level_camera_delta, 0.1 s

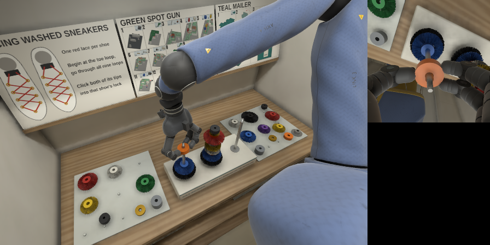R -12 536 425, 14 99 -7, 69 -5 72, 35, tips 0 -30 158, 15 27 160, -15 27 160. Base. Camera 1542, -2 68 73, 100 2 0

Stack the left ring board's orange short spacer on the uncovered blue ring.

R500527500491500483485t500506498i500496499m500495498 B500500500
